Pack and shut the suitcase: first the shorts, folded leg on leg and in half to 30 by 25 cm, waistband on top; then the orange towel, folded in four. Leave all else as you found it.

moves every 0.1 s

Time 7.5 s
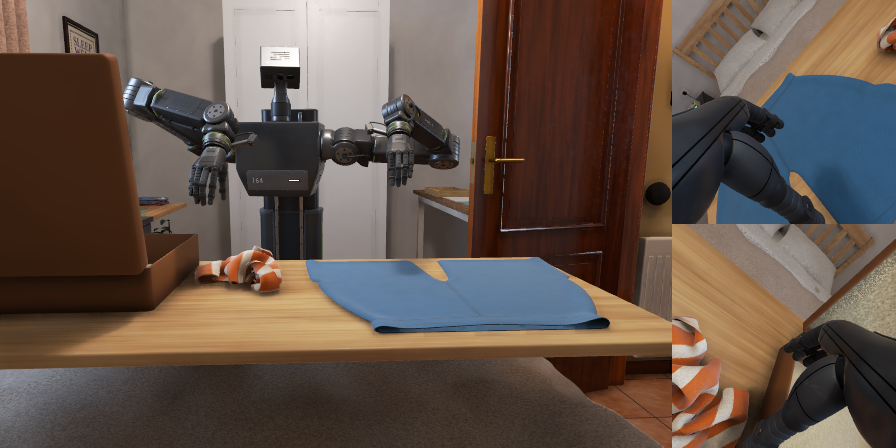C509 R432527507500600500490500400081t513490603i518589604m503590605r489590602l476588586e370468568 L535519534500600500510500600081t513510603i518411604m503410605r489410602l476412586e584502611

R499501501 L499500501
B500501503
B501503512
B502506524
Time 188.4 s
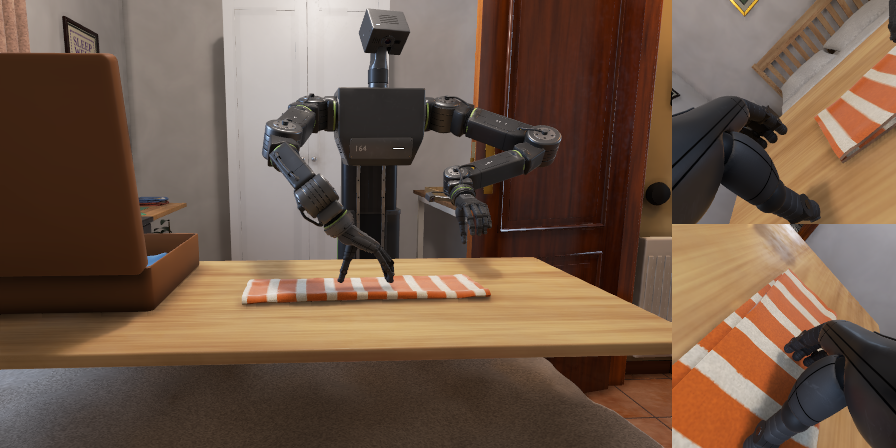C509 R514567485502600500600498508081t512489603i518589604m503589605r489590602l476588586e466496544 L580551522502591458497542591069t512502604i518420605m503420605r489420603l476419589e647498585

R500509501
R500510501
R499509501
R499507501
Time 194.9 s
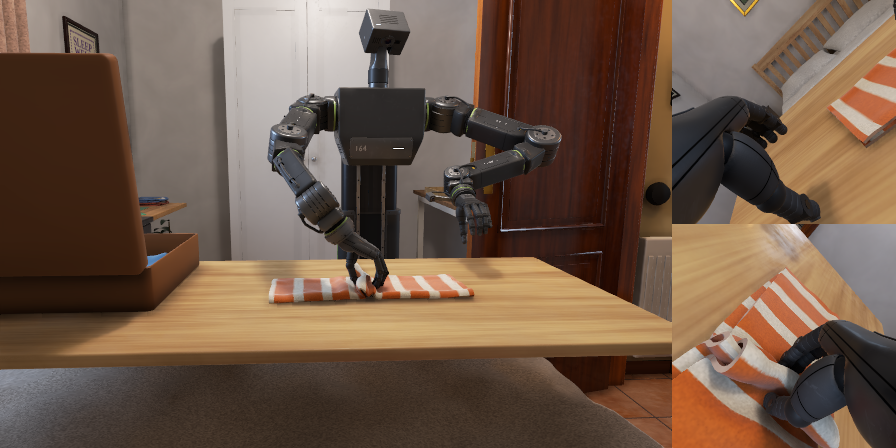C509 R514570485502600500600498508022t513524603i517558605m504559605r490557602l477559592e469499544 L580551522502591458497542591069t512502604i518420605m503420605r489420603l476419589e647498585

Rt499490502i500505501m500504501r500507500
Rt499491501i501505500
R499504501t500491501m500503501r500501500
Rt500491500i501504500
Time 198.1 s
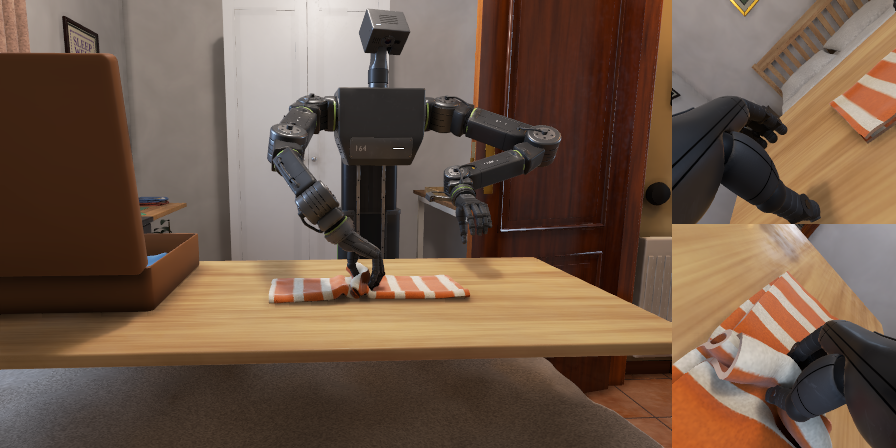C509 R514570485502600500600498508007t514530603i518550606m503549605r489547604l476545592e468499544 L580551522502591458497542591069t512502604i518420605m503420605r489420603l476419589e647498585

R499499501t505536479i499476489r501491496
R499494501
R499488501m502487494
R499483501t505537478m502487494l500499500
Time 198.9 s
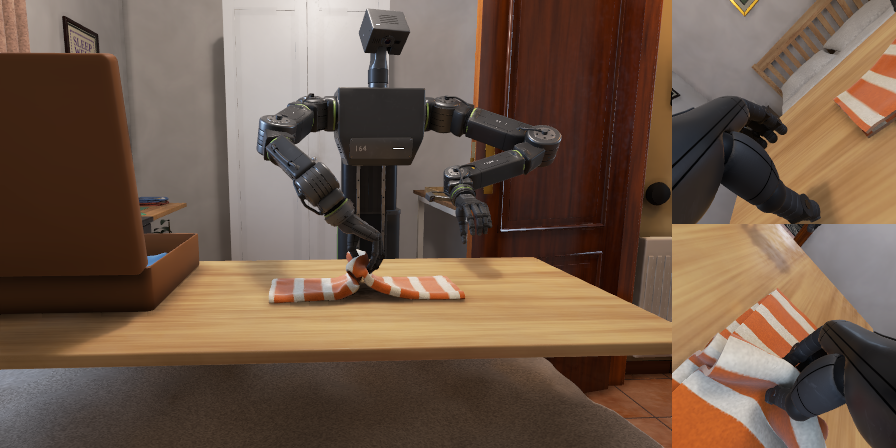C509 R514560485502600500600498508006t513530604i517550606m502548605r489544603l477543592e462493544 L580551522502591458497542591069t512502604i518420605m503420605r489420603l476419589e647498585

R500474501e491479498
R500472502
R500471503
R500469503m502487494
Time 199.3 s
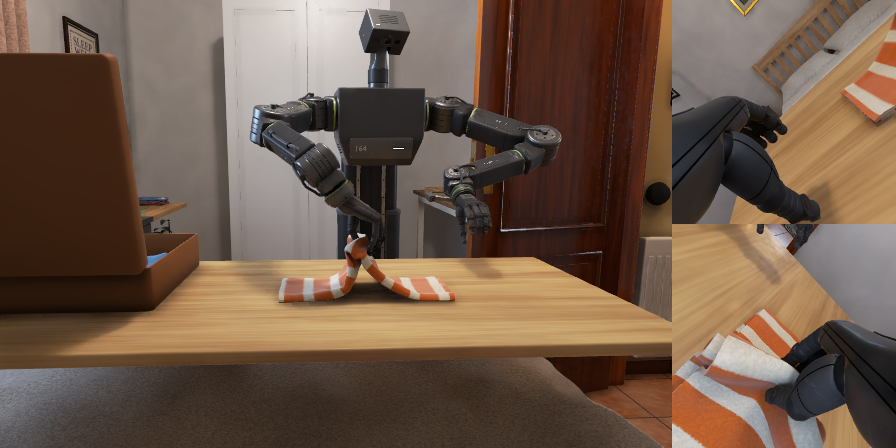C509 R514551485502600500600498508006t513530604i517550606m502548606r489544603l477542592e458487543 L580551522502591458497542591069t512502604i518420605m503420605r489420603l476419589e647498585

R500468503
R500467504
R500466505
R499466506e491478501
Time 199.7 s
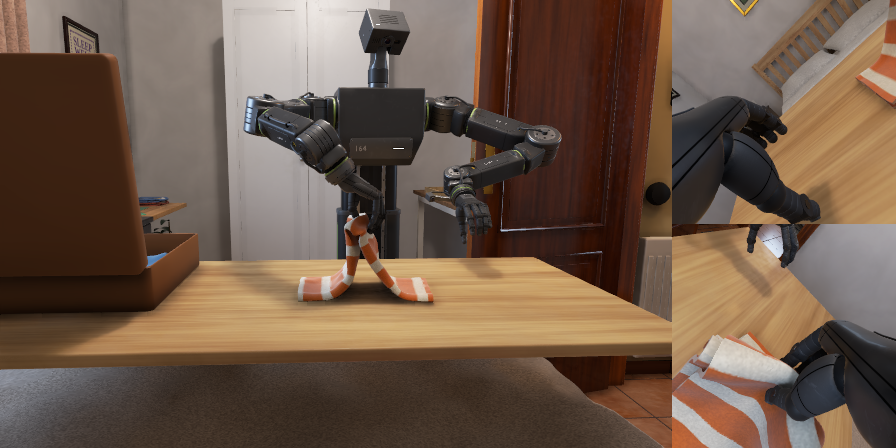C509 R515539486502600500600498508006t513530604i517550606m501548606r489543603l477542592e455481544 L580551522502591458497542591069t512502604i518420605m503420605r489420603l476419589e647498585

R499466507e491477502
R499466508e491477502
R499467509e491480503
R500469511e491481504
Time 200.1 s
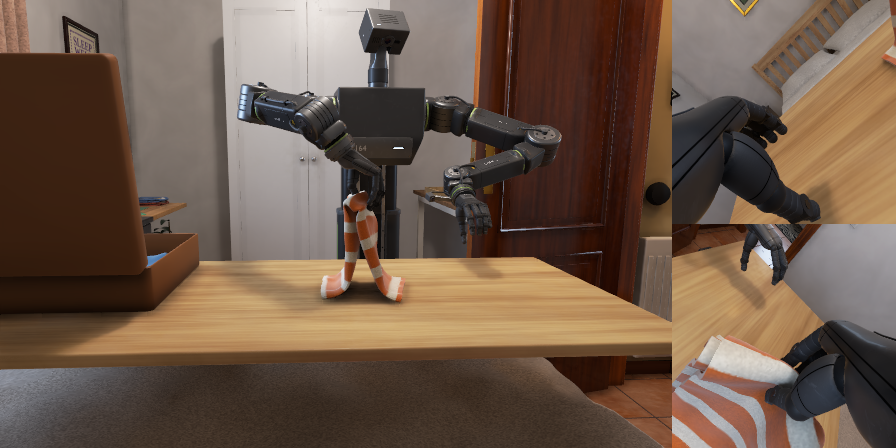C509 R514527489502600500600498508006t513530604i517550606m501548606r489543603l477542592e451473545 L580551522502591458497542591069t512502604i518420605m503420605r489420603l476419589e647498585

R500470513e489482506
R500472517500500499500e487482507
R500473521
R500475525
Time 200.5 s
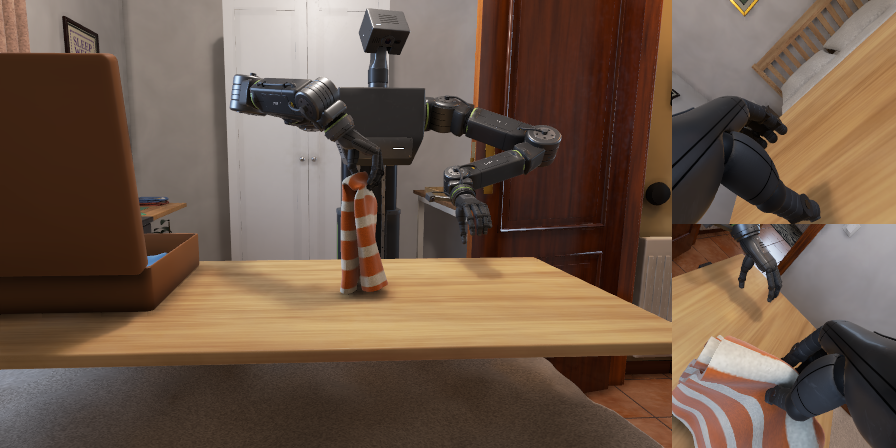C509 R515518493502600500600498508006t513530604i517550606m501548606r489543603l477542592e446468547 L580551522502591458497542591069t512502604i518420605m503420605r489420603l476419589e647498585

R500479528501500499500
R500482529501499499500
R501487528
R501490527501499499500
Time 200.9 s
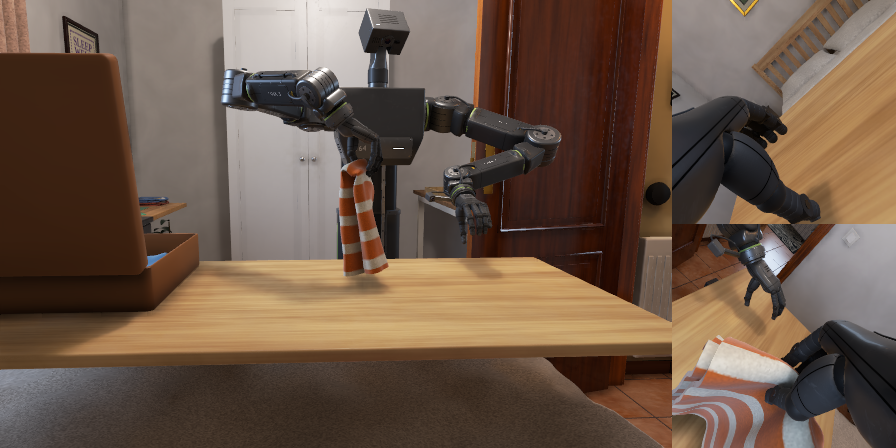C509 R515511503503600500600497509006t513530604i517550606m501548606r489543603l477542592e440464551 L580551522502591458497542591069t512502604i518420605m503420605r489420603l476419589e647498585

R501493526e487492510
R500494526500500499500e487493510
R500496526500500499500t505538477e488493510
R500497525e489496509
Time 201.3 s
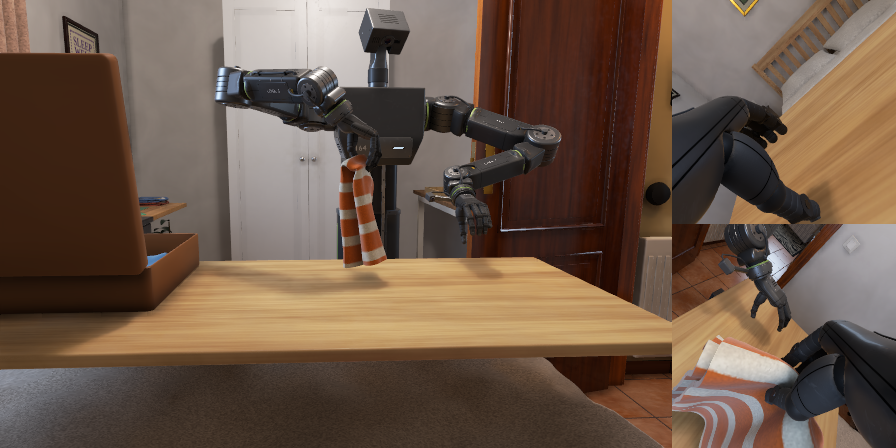C509 R515509512504600500600496509006t513530604i517550606m501548606r489543603l477542592e435462555 L580551522502591458497542591069t512502604i518420605m503420605r489420603l476419589e647498585

R501497524501500499500e491495508
R501498522
R501499521
R500500518
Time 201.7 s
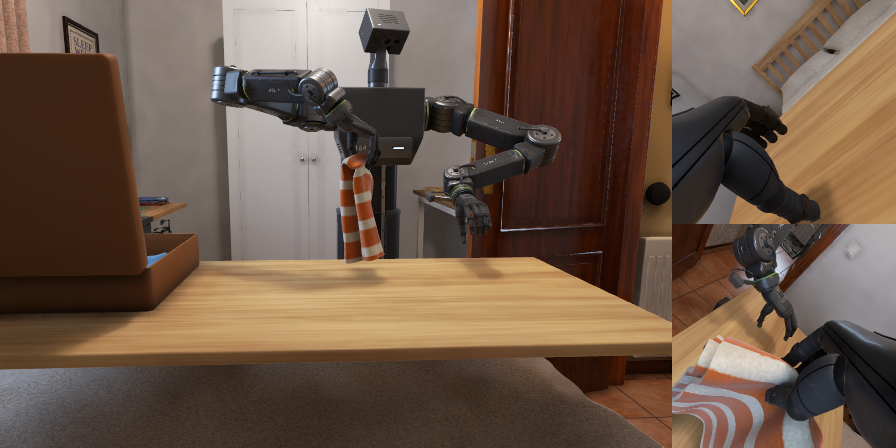C509 R516508519505600500599495509006t513530604i517550606m501548606r489543603l477542592e431461558 L580551522502591458497542591069t512502604i518420605m503420605r489420603l476419589e647498585

R500500513
hold
hold
hold
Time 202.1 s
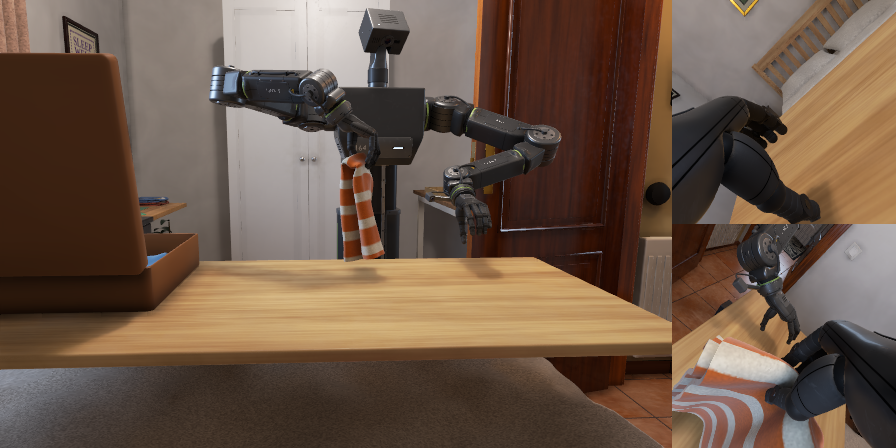C509 R516508521505600501599495509006t513530604i517550606m501548606r489543603l477542592e430461559 L580551522502591458497542591069t512502604i518420605m503420605r489420603l476419589e647498585

hold
hold
hold
hold
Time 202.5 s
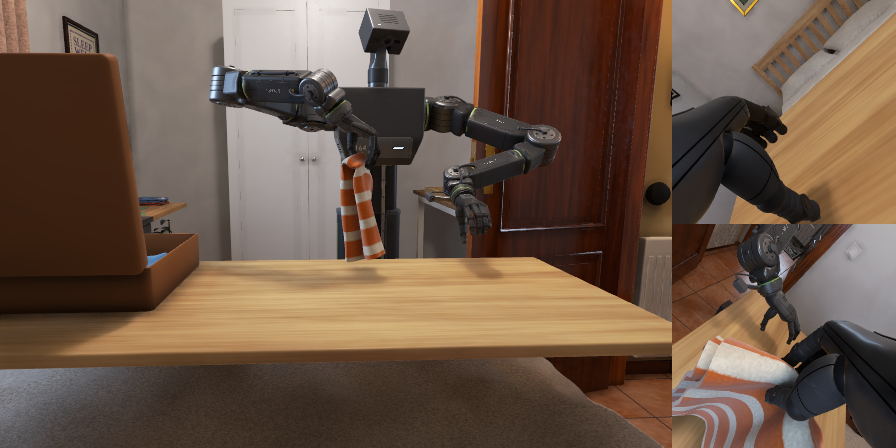C509 R516508521505600501599495509006t513530604i517550606m501548606r489543603l477542592e430461559 L580551522502591458497542591069t512502604i518420605m503420605r489420603l476419589e647498585

hold
hold
hold
hold
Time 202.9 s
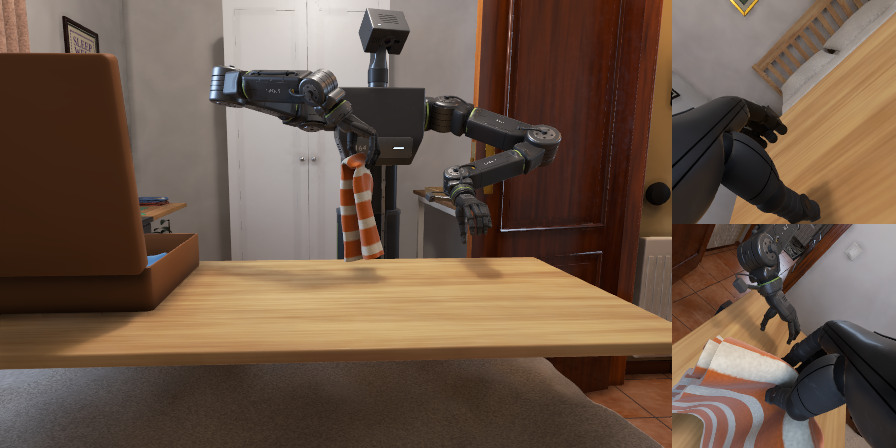C509 R516508521505600501599495509006t513530604i517550606m501548606r489543603l477542592e430461559 L580551522502591458497542591069t512502604i518420605m503420605r489420603l476419589e647498585

hold
hold
hold
hold
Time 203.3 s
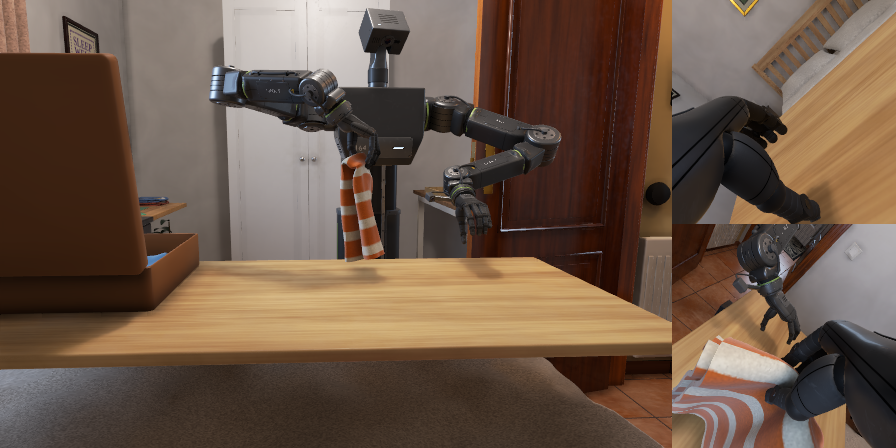C509 R516508521505600501599495509006t513530604i517550606m501548606r489543603l477542592e430461559 L580551522502591458497542591069t512502604i518420605m503420605r489420603l476419589e647498585

hold
hold
hold
hold
B501496500
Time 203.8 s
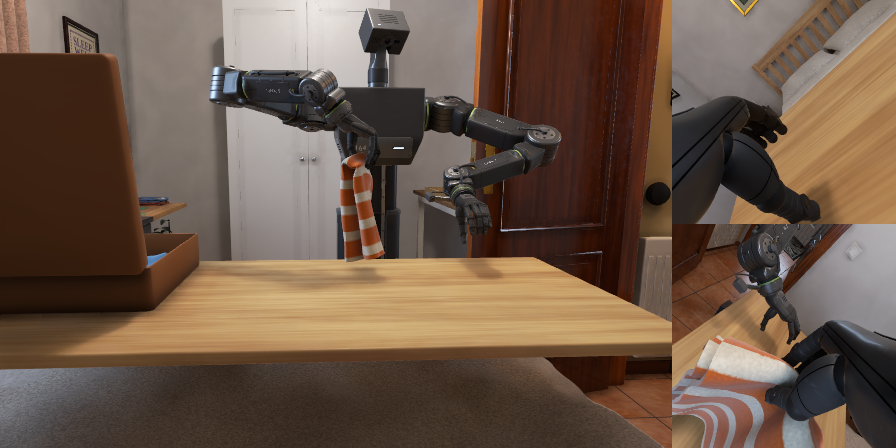C509 R516508521505600501599495509006t513530604i517550606m501548606r489543603l477542592e430461559 L580551522502591458497542591069t512502604i518420605m503420605r489420603l476419589e647498585

B502488499
B504477498
R496501500500500499500 B507466497
B509456496
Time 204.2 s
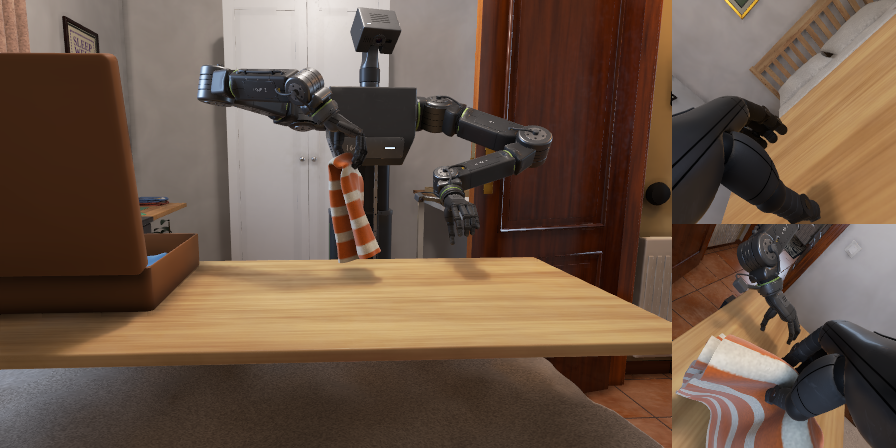C509 R505508519505600500600495508006t513530604i517550606m501548606r489543603l477542592e422461557 L569551519501591458497542591069t512502604i518420605m503420605r489420603l476419589e638498582

B510447496
B511441495
B512436495
B513433494
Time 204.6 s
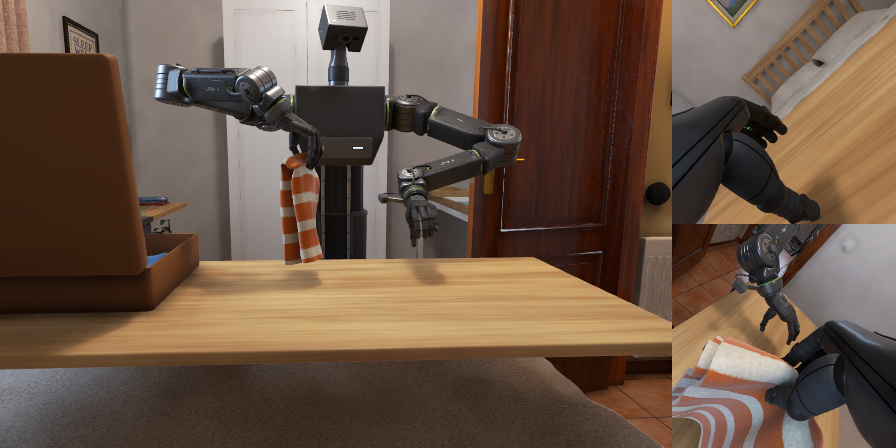C509 R479508512505600501600495507006t513530604i517550606m501548606r489543603l477542592e398461552 L543551511501591458499542591069t512502604i518420605m503420605r489420603l476419589e614498574

B513431495
B513432494
B513435495
B512441495
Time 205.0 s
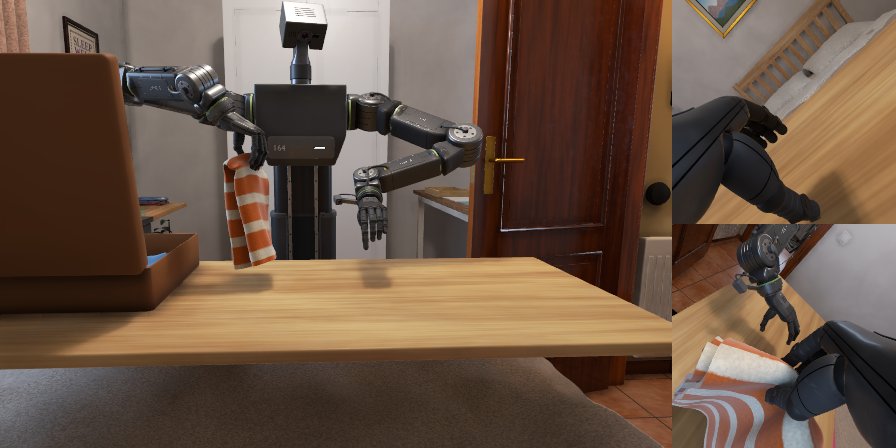C509 R453508506506600501600494506006t513530604i517550606m501548606r489543603l477542592e369461547 L517551504501591458500542591069t512502604i518420605m503420605r489420603l476419589e586498565

B510447496
B508456496
B507465497
B505476498
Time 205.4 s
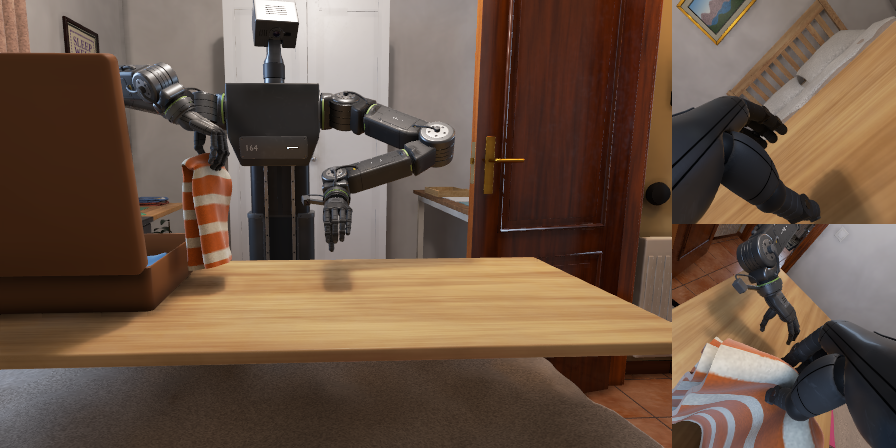C509 R431508501506600500600494504006t513530604i517550606m501548606r489543603l477542592e350461543 L495551499500591458501542591069t512502604i518420605m503420605r489420603l476419589e567498559

B502487499
hold
hold
hold
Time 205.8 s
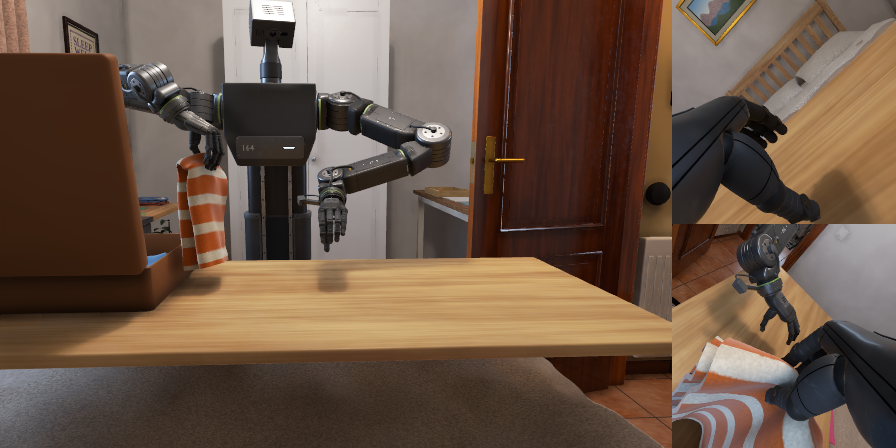C509 R430508501505600500600495504006t513530604i517550606m501548606r489543603l477542592e346461543 L494551499500591458501542591069t512502604i518420605m503420605r489420603l476419589e564498559

hold
hold
hold
hold
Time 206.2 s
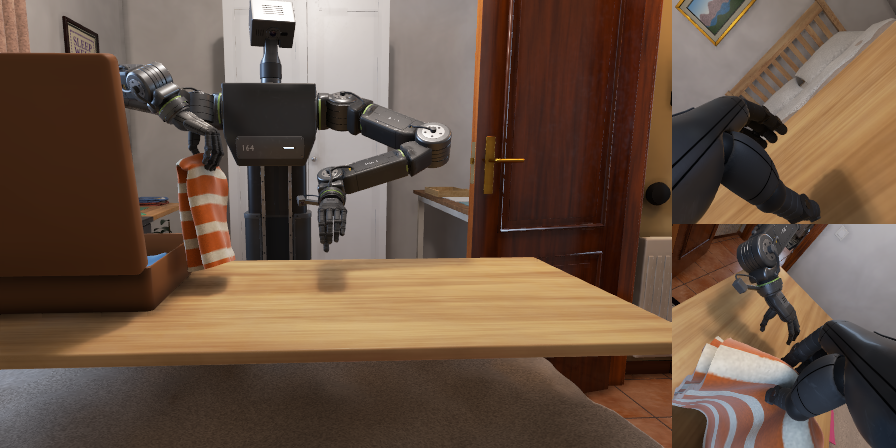C509 R430508501506600500600494504006t513530604i517550606m501548606r489543603l477542592e346461543 L494551499500591458501542591069t512502604i518420605m503420605r489420603l476419589e564498558

hold
hold
hold
hold
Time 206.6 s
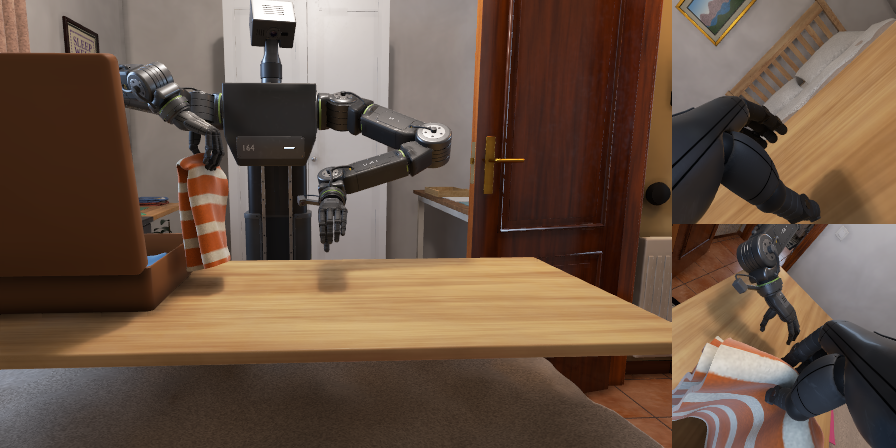C509 R430508501506600500600494504006t513530604i517550606m501548606r489543603l477542592e346461543 L494551499500591458501542591069t512502604i518420605m503420605r489420603l476419589e564498558

hold
hold
R496501501
R493503501
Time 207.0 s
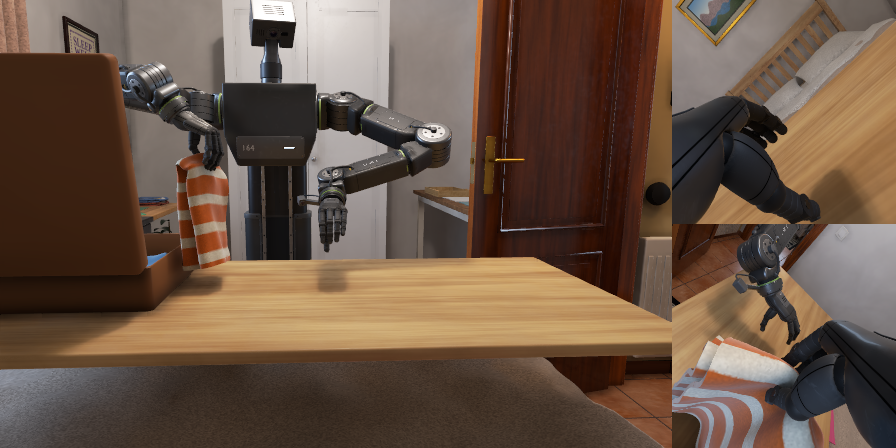C509 R429508501506600500600494504006t513530604i517550606m501548606r489543603l477542592e346461543 L494551499500591458501542591069t512502604i518420605m503420605r489420603l476419589e564498558

R489504501
R487504501
R486504501
R485505501
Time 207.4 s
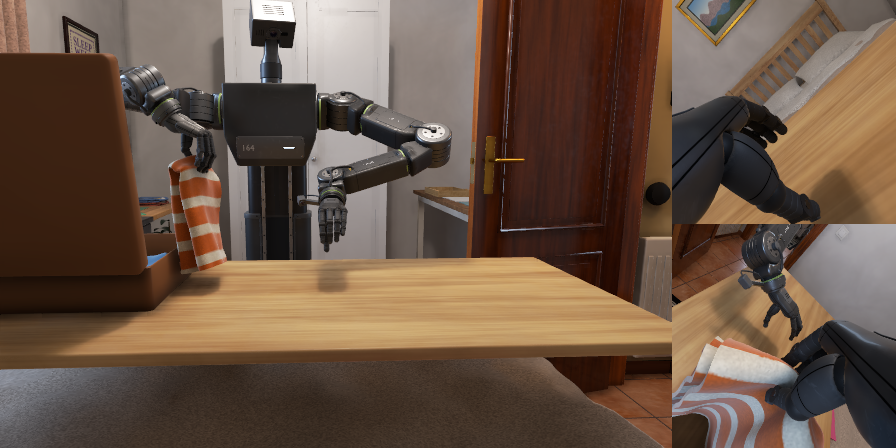C509 R425510501506600500600494504006t513530604i517550606m501548606r489543603l477542592e344463545 L494551499500591458501542591069t512502604i518420605m503420605r489420603l476419589e564498558

R484506501
R483506501
R482507500
R481507500
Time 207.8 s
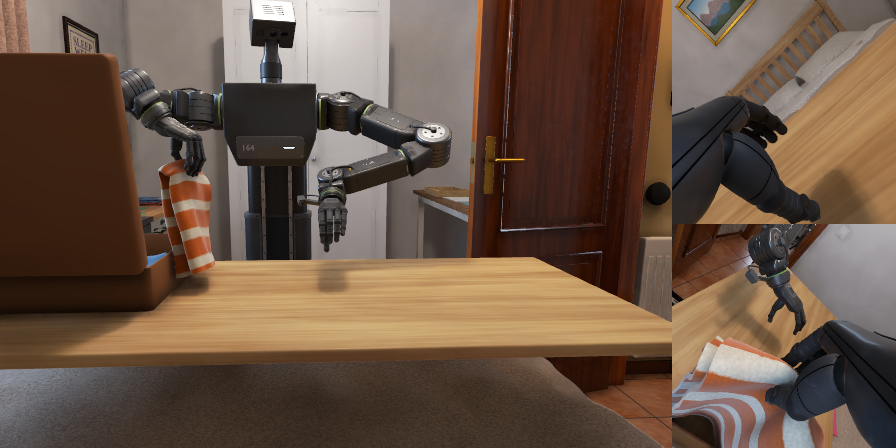C509 R419512501506600500600494504006t513530604i517550606m501548606r489543603l477542592e341465548 L494551499500591458501542591069t512502604i518420605m503420605r489420603l476419589e564498558

R480508500
R479508501
R479509501500501501500e493501509
R479509500e493501509
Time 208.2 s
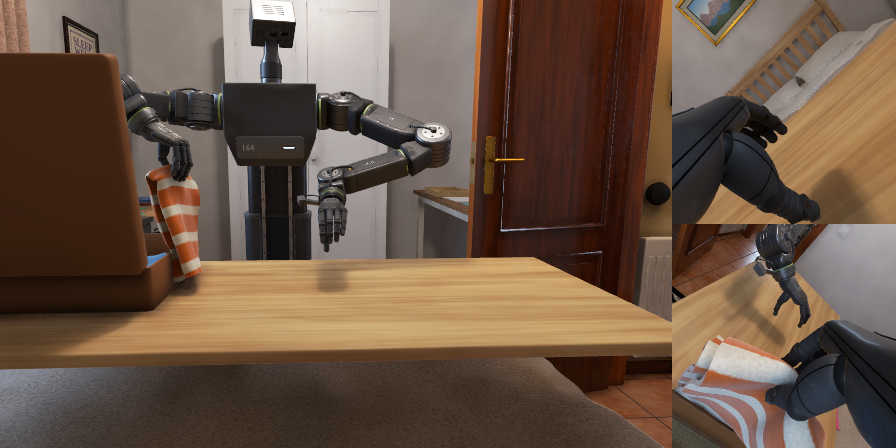C509 R412514501505600500600495504006t513530604i517550606m501548606r489543603l477542592e338467552 L494551499500591458501542591069t512502604i518420605m503420605r489420603l476419589e564498558

R478510500500500502500e495500507
R478511500
R477512500500500502500
R477512500499500502500
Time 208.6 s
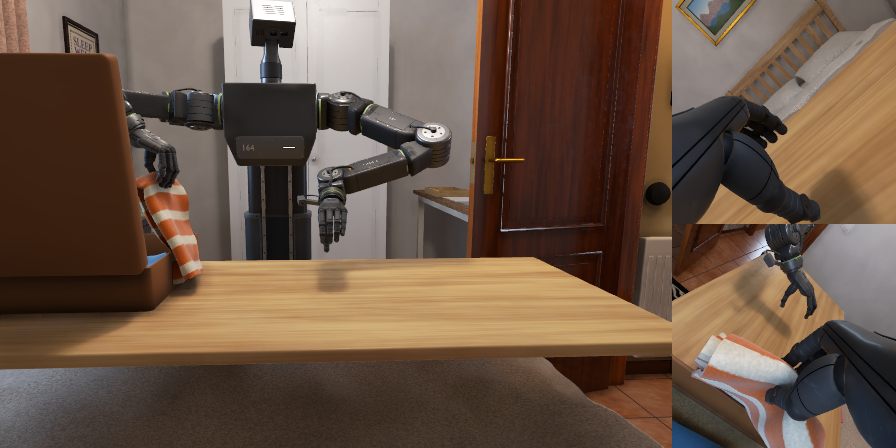C509 R404518500504600501600496504006t513530604i517550606m501548606r489543603l477542592e336468555 L494551499500591458501542591069t512502604i518420605m503420605r489420603l476419589e564498558

R477512500
R477513501500500502500
R477514501500500502500
R476514500500501503500
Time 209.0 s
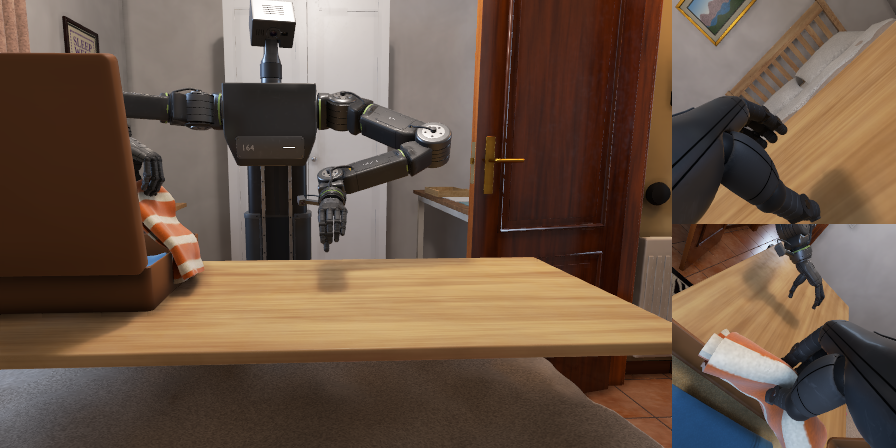C509 R396522500502600500600498504006t513530604i517550606m501548606r489543603l477542592e333470558 L494551499500591458501542591069t512502604i518420605m503420605r489420603l476419589e564498558

R476514500
R476515500500500502500l500499500
R477515500500500502500
R477515500
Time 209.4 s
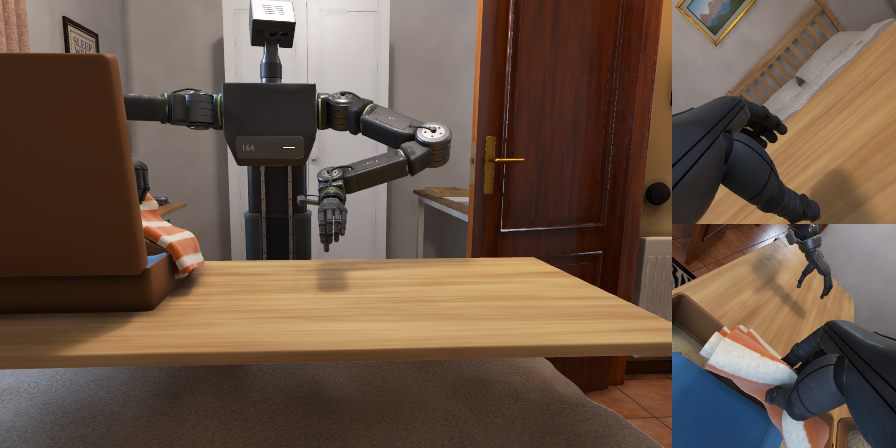C509 R388527500500600500600500504006t513530604i517550606m501548606r489543603l477542592e332471561 L494551499500591458501542591069t512502604i518420605m503420605r489420603l476419589e564498558

R477516500500500503500
R476516500e498500504
R477516500499500503500i499475488
R477516500m503487494
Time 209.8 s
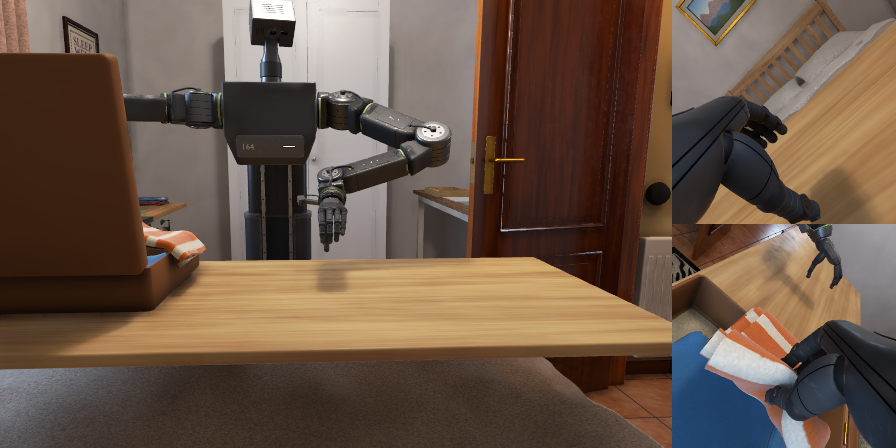C509 R380533500497600500600503504006t513530604i517549606m501548606r489543603l477541592e331472562 L494551499500591458501542591069t512502604i518420605m503420605r489420603l476419589e563498558

R477516500499500502500
R477516500500500502500
R477515499500500503500t506539477i499475488
R478514499
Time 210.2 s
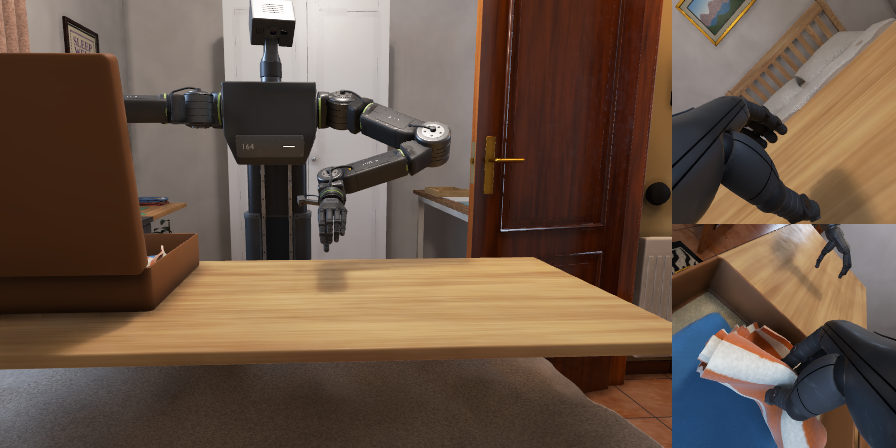C509 R372538499495600500600505504006t513529604i517549606m501547606r489543603l477541592e330474564 L494551499500591458501542591069t512502604i518420605m503420605r489420603l476419589e563498558

R478514500
R478514500500501502500i498474487m503486493
R478513500t505540476
R479513500499500502500
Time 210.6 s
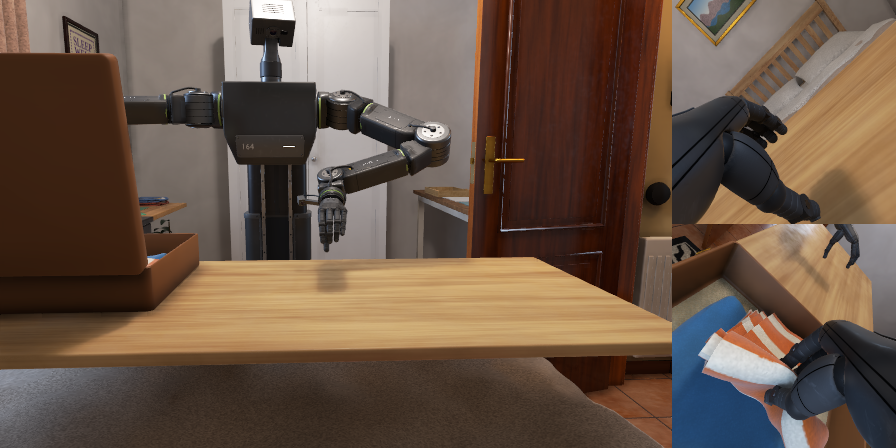C509 R364542499494600500600506504006t513529604i518549606m501547606r489543603l477541592e330475564 L494551499500591458501542591069t512502604i518420605m503420605r489420603l476419589e563498558

R479512500499500502500l500499500
R479512500
R480511500500500502500
R481510500500500502500
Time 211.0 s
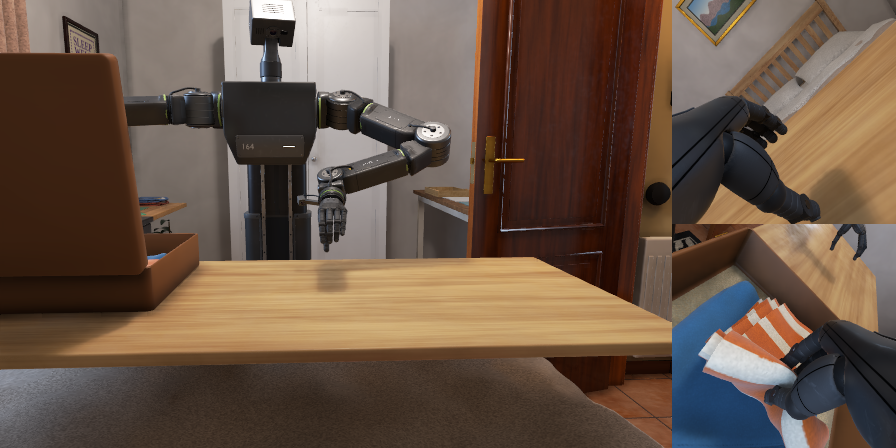C509 R357546499492600500600508504006t513529604i518549606m501547606r489543603l477541592e330477564 L494551499500591458501542591069t512502604i518420605m503420605r489420603l476419589e563498558

R481510500
R481509500
R482508500
R483507500500500502500e501499497
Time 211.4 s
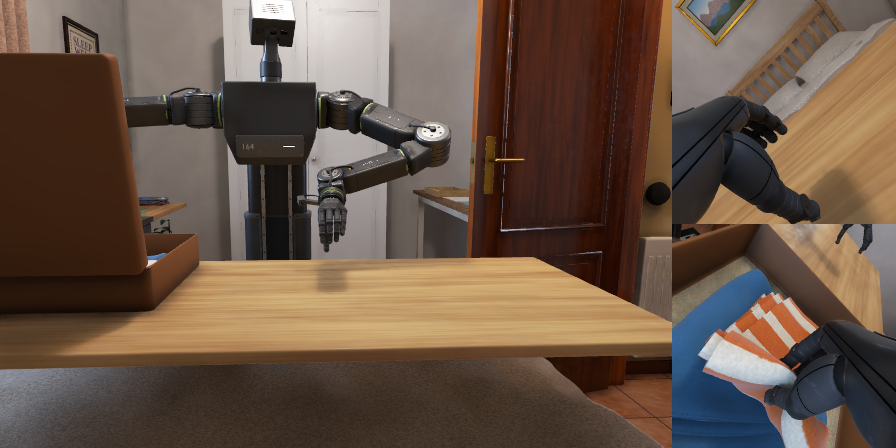C509 R351549499491600500600509504006t513529604i518549606m501547606r489543603l477540592e331478564 L494551499500591458501542591069t512502604i518420605m503420605r489420603l476419589e563498558

R484507500e502497495
R485506500
R486505500
R487505500
